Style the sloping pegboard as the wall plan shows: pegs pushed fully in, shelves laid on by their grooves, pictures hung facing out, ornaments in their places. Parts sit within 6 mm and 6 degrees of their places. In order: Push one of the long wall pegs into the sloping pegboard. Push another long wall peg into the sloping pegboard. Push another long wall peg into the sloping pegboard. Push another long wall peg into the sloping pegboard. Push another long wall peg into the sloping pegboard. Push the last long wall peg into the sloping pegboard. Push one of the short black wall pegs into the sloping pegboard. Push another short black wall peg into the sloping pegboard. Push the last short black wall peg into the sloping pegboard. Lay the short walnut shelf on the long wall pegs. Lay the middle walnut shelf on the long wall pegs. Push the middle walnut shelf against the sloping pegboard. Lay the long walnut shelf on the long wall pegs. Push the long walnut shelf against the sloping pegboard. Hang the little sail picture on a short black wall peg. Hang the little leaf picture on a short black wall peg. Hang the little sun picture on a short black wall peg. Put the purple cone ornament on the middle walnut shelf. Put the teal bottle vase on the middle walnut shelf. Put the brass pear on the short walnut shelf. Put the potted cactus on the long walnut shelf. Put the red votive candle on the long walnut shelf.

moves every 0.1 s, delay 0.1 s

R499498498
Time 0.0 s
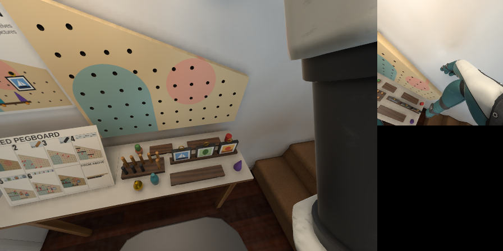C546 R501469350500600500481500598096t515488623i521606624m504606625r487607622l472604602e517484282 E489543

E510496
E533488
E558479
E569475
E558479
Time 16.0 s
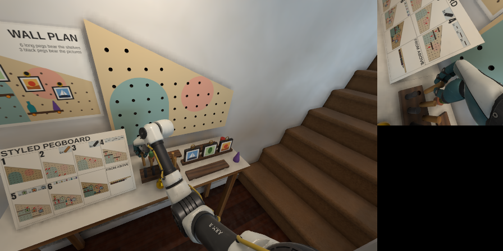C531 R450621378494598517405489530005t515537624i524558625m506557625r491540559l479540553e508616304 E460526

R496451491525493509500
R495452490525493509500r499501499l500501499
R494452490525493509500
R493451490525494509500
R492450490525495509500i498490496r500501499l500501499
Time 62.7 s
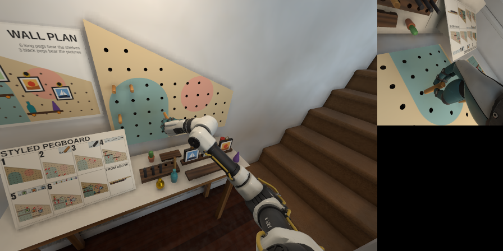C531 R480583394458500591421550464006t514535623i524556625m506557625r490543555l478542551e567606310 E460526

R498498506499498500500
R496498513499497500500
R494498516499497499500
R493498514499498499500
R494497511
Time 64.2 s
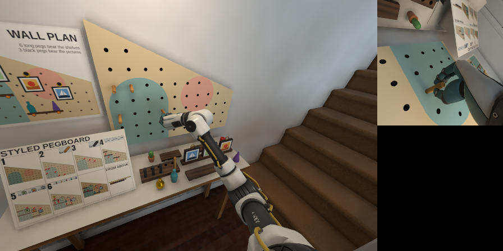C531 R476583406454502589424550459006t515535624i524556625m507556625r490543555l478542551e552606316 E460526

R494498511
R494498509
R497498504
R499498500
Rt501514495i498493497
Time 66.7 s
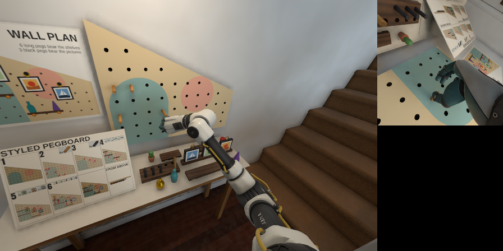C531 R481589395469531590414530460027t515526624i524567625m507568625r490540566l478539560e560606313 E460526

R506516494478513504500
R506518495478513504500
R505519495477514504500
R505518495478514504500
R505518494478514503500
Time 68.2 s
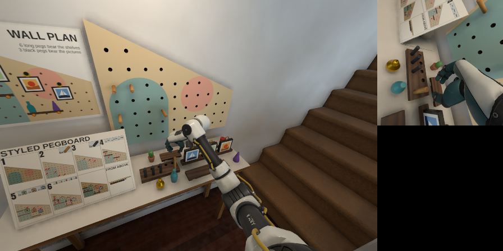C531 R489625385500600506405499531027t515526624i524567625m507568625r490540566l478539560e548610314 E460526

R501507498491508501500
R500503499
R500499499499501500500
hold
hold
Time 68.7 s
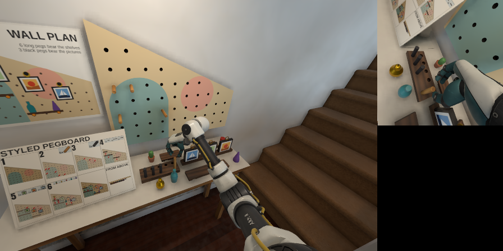C531 R490626385500600500407500536027t515526624i524567625m507568625r490540566l478539560e547610314 E460526

R500507499
R500515499501499500500
R500519499
R501518499
R500517499
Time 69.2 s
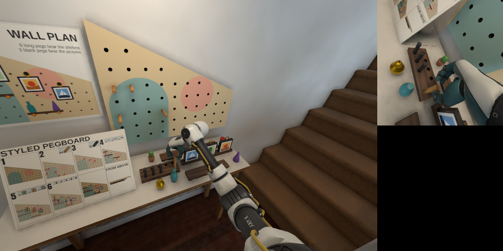C531 R490634385500600500406500535027t515526624i524567625m507568625r490540566l478539560e547612312 E460526

R500514498
R500507498
R500501499
hold
hold
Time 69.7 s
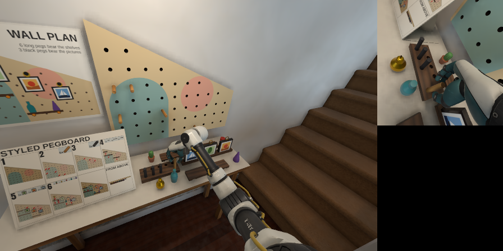C531 R490639385500600500406500535027t515526624i524567625m507568625r490540566l478539560e547614311 E460526

Rt500504500i500496500m499496500
hold
Rm500496500
Rt500503500i499496500m500496500
Rt500503500m500496500
Ri500496500m500496500
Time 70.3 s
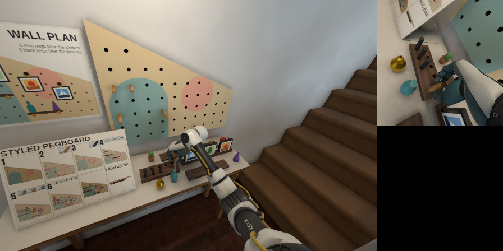C531 R490639385500600500406500535015t515531624i523561625m506561625r490540566l478539560e547614311 E460526

Rt500503500i500496500m500496500
Rt500503500i500496500m500496500
Rt500503500i500497500
Ri500499499m500499499
Rt501510497i499497499m500496498r500500498l500500498
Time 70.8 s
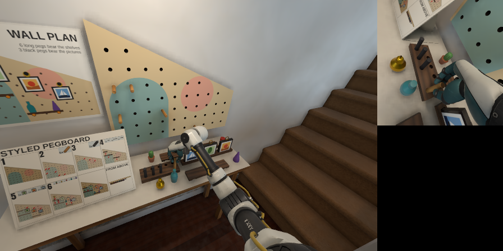C531 R490639385500600500406500535009t515533624i524557625m506557625r490540566l478539560e547614311 E460526

Rt502517494i498493497m500493496r500500497l501500497
R500496499t502518493i498492497m499492496r500500497
R500488498i498490497m499490496r500500497l501501497
R500479498501500500500r500500497
R499478499504497499500t501516494m500491496r500500497l501500498
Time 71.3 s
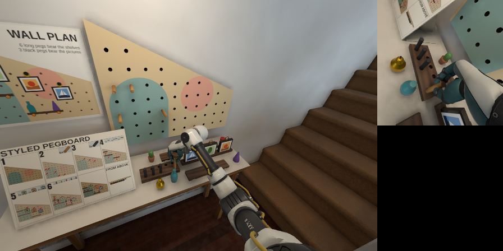C531 R490636385500600500406500535006t516536623i523557625m506556625r490540562l479540556e548613312 E460526

R499481500507494498500r500500497l500500498
R501486501512490497500
R502489503517486497500r500501497l500500498
R504492505520485496500
R504493507521485495500l500501498
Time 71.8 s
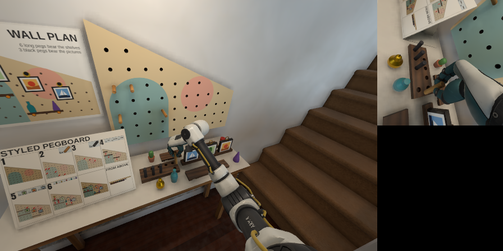C531 R490628387502597522402498518006t516536623i523557625m506556625r490540558l479540553e550612311 E460526

R504494508521485495500
R504495509521484495500t500517494r499501499
R504496508521485495500
R504495508521485494500
R504495507521485493500r500502499l500501500
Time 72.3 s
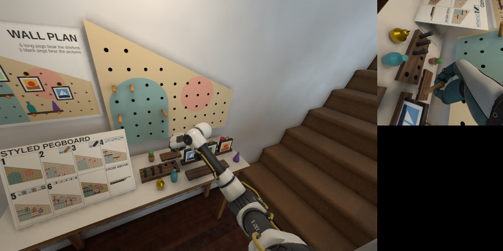C531 R493626394500581558401507490006t515536624i523557625m506556625r490541557l478541551e556613308 E460526

R504495506521486493500
R504495506521486494500
R504495505521485493500
R504495504522485492500
R503494504521486493500
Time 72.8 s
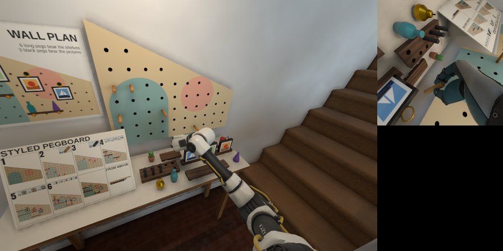C531 R494623399489554584409528470006t515536624i523557625m506556625r490543556l478542551e564612305 E460526

R503494503521487492500
R503494502521487492500
R503494501522487491500
R503494501521487491500
R503495500520488492500
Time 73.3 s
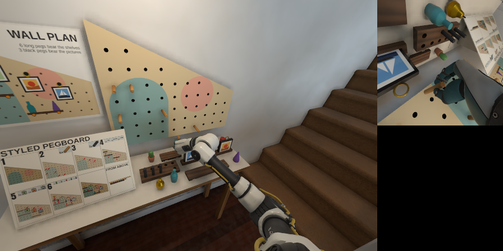C531 R495619401472521594423554466006t515536624i523557625m506556625r490543556l478542551e572610302 E460526

R502496499518489493500
R502497498515492494500
R501498498510495496500
R500498499505497498500
R500498499
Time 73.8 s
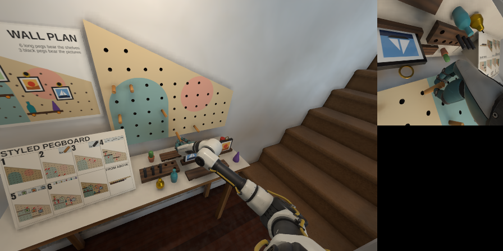C531 R496618401459499591435571471006t515536624i523557625m506556625r490543556l478542551e577608300 E460526

hold
hold
R497498506498499499500
R495498513497498498500
R493497516497498498500
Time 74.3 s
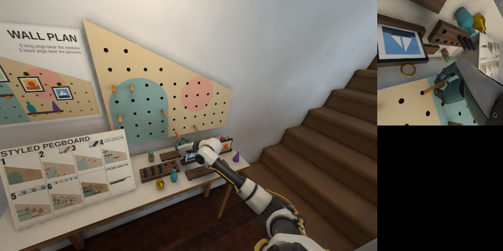C531 R495618404457502590437571469006t515536624i523557625m506556625r490543556l478542551e573609303 E460526

R493498514
R494498511499499500500
R496498508
R497497506
R496498505
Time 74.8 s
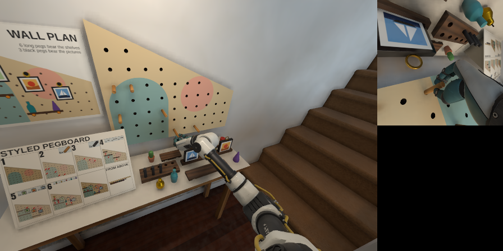C531 R492618411456504590438571466006t515536624i523557625m506556625r490543556l478542551e564611306 E460526

hold
R499498500
hold
hold
R498498504
R495498509
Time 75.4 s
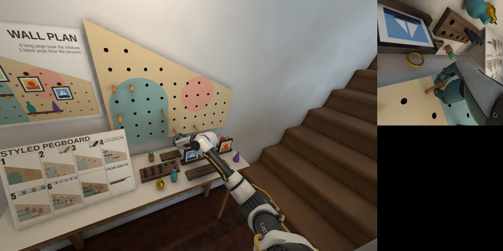C531 R492618412456504590438571466006t515536624i523557625m506556625r490543556l478542551e562611307 E460526

R494498511
R495498510
R497497506
hold
R499498500
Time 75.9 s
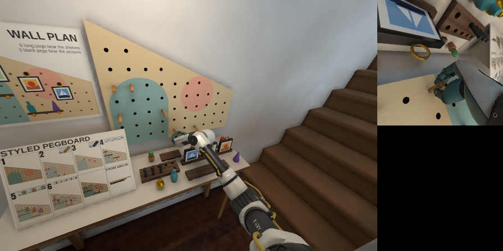C531 R490618417456504590438571466006t515536624i523557625m506556625r490543556l478542551e556612310 E460526

R499499500
Rt500512496i499493497m500494497
Rt500504499i500498499m500498499
Rt500499500i500501500m500501500
Rt500497500i500503500m500503500
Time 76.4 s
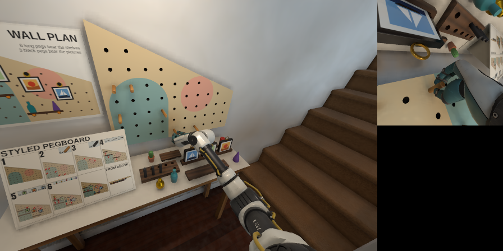C531 R489618417456504590438571466007t515535624i524557625m506557625r490543556l478542551e556612310 E460526

Rt500495500i500505500m500505500
Rt500491500i500510500m500510500r500498504l501498502
Rt500494500i500508500r500499503l500499503
Rr500498507l501498506
R501498497i500501500m500501500r500500504
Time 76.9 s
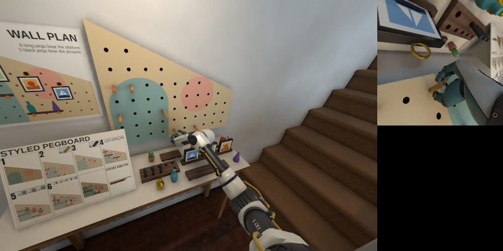C531 R489618417456504590438571466026t515526624i524567625m506567625r490542559l478540554e556612310 E460526

R505498489r500500504l500500503
R509498481r500500502l500500502
R511497475r500500502l500500502
R510497475499501500500
R505498480495505503500r500499501
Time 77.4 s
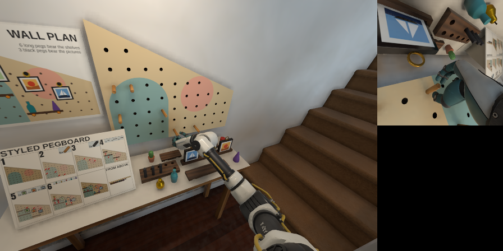C531 R494618408457505590438570466026t515526624i524567625m506567625r490541565l478539559e568610305 E460526

R500498487492510506500r500499501
R496499491489514510500
R494500491487517512500
R494500490486519513500
R493499491487519514500
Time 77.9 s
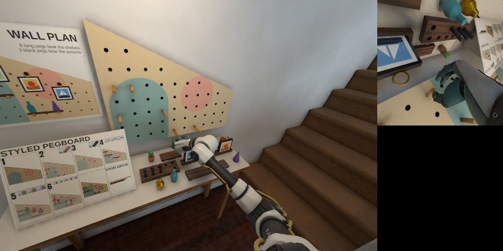C531 R493619403476517596420553471026t515526624i524567625m506567625r490540566l478539559e565616301 E460526

R493501492487519514500
R492501492487519514500
R491501492488519514500
R491501492489519514500
R492501491488520514500
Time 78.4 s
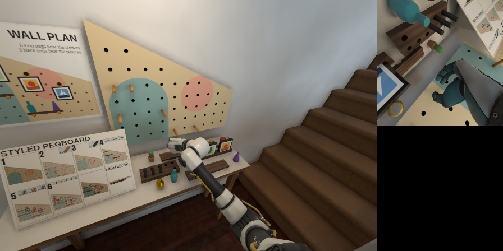C531 R490621399505540592403522496026t515526624i524567625m506567625r490540566l478539559e551624297 E460526

R492501492488520514500
R491501492489519514500
R491501491489520515500
R491501490489520514500
R491501490489520514500
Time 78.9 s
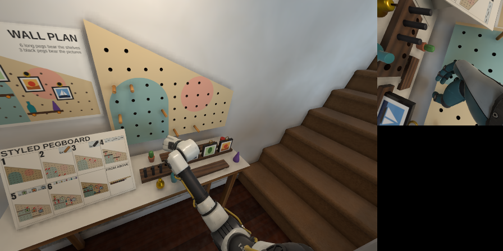C531 R487623395521560577404500527026t515526624i524567625m506567625r490540566l478539559e535629293 E460526

R491501490489520514500
R491501490490520513500
R490501490490521513500
R490502489490521513500
R490502489490521514500
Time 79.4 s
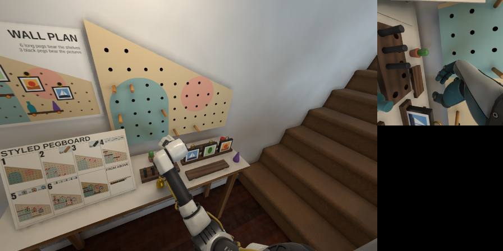C531 R482626389528580553422487562026t515526624i524567625m506567625r490540566l478539559e520629291 E460526

R490502489490521514500
R490501489490521513500
R490502488490521512500
R490502489491521512500
R491502489491521513500
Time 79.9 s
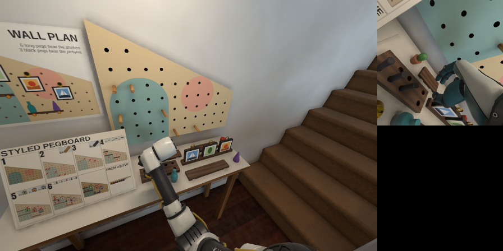C531 R477629383522594526456486589026t515526624i524567625m506567625r490540566l478539559e509627290 E460526

R492501490491522512500
R493502491491522512500
R494502493492521511500
R496502494493519510500
R498501496495515507500
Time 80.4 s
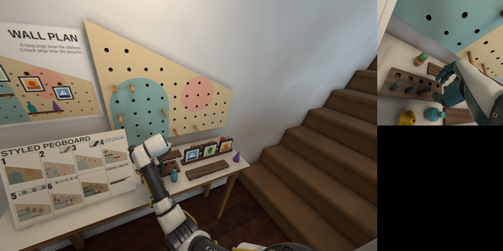C531 R473631378507600505497495600026t515526624i524567625m506567625r490540566l478539559e503624291 E460526

R499500498496510505500
R500499499498505503500
R500498499
hold
hold
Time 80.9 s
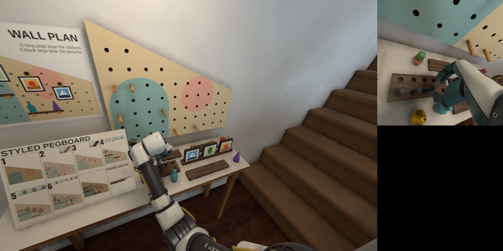C531 R472632377500600500510500599026t515526624i524567625m506567625r490540566l478539559e503623292 E460526

R499506499
R498515499
R499519499
R500517499
R500516499
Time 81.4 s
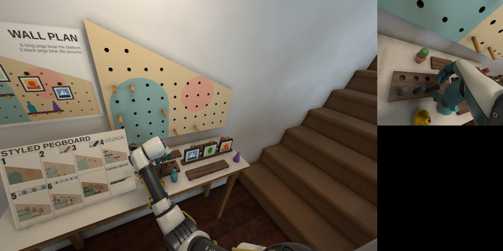C531 R472640377500600500510500600026t515526624i524567625m506567625r490540566l478539559e504625289 E460526

R500514499
R500508498
hold
hold
hold
R500498499t500503500i500496500m500496500
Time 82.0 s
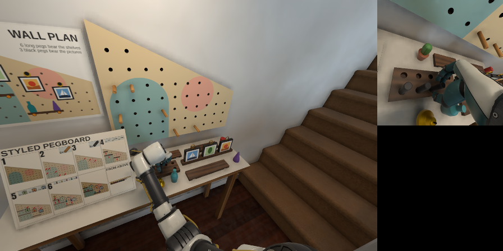C531 R472644377500600500510500600026t515526624i524567625m506567625r490540566l478539559e505626288 E460526

hold
Rt500503500i500496500m500496500
Rt500503500i500496500m500496500
Ri500496500m500496500
Rt500503500i500496500m500496500
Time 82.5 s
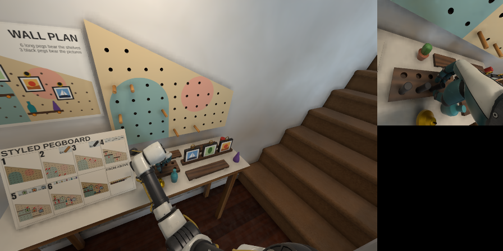C531 R472644377500600500510500600015t515531624i524560625m506560625r490540566l478539559e505626288 E460526

Ri500495500m500496500
Rt500503500i500496500m500496500
hold
Rt500501500m500499500
Rt501506498i499497498m500498498r500500499l501500499
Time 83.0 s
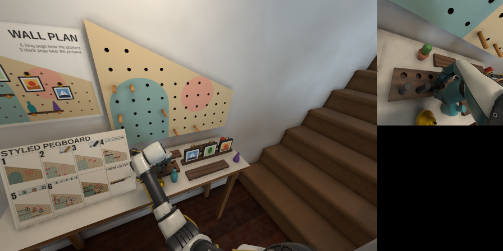C531 R472644377500600500510500600010t515532624i524557625m506557625r490540566l478539559e505626288 E460526

Rt501512496i499495498m500495497r500500497l501500497
R500497499t501513496i499494498m499494497
R500488499t501511497r500500497l501500497
R500478499501500500500r500500497l501500498
R502475500503503503500m500494498l500500498
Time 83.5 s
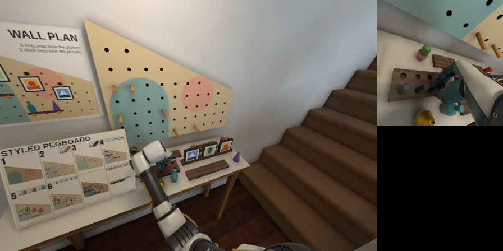C531 R472639377500600500510500600006t515535623i524555625m505557624r490540562l479539555e504625289 E460526

R505476502506506507500t500511497i499494498r500500497l500500498
R512474507510509512500
R520471511513512515500m500493497r500501497l500501498
R527469516514514516500
R531469519515514517500
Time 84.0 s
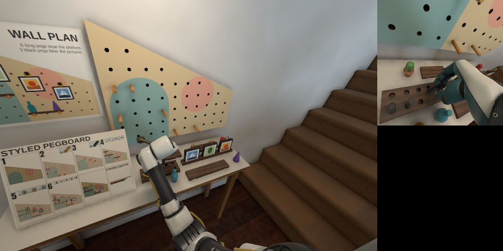C531 R481624385478595524533484593006t515534624i524555625m506557625r490541557l479540552e513627291 E460526

R535467521516514517500r500501499l500501499
R537466522516514517500
R539464523516514517500
R540463524516514517500r499501499l500501499
R539462524515513516500
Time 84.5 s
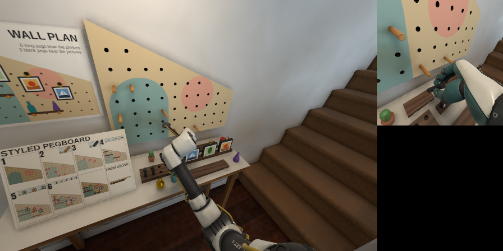C531 R498607397462575554559474577006t515534624i524555625m506557625r490542557l478542551e538626298 E460526

R539462525515512517500
R539462525515512517500
R539462525515511516500
R538461524515510516500
R539461525514509517500
